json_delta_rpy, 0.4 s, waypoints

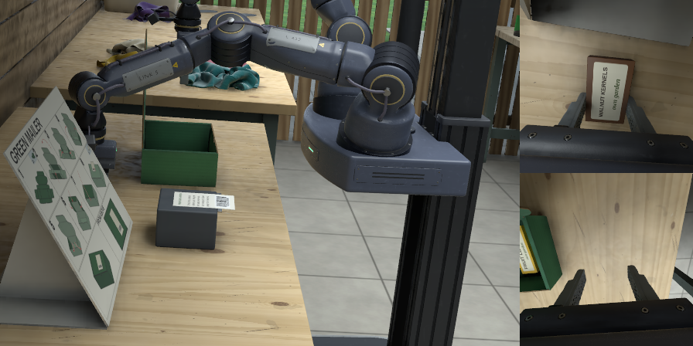R 452 -330 163, 0 0 -100, -3 -100 0, 61. L 662 208 15, 0 0 -100, 100 -1 0, 55. Base. Camera 566 1884 637, -14 -94 -31, -99 12 9

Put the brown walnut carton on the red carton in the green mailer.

{"right": {"position": {"x": 0.5, "y": 0.7, "z": 0.1}, "rotation": {"roll": 0.0, "pitch": -0.1, "yaw": 0.0}}, "left": {"position": {"x": -8.3, "y": -11.0, "z": 120.6}, "rotation": {"roll": -0.2, "pitch": 0.3, "yaw": -1.5}, "grip": 0.46}}
